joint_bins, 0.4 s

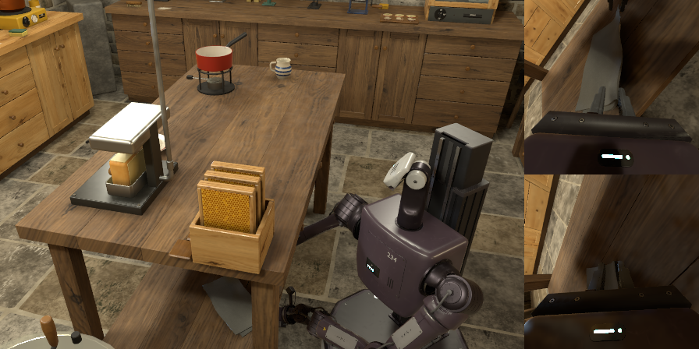R joints -45 35 26 104 -1 -37 -63, 351 -607 271, 53 -54 -65, -78 -1 -62, 22. L joints 37 -10 -100 66 8 -26 4, 359 -344 257, 40 -76 -51, -79 0 -62, 22. Torso joints 214. Camera 1003 752 1681, -43 -73 -53, -86 51 0

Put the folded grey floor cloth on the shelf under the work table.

119 122 139 138 122 127 128 80 128 131 126 145 133 115 124 81 129
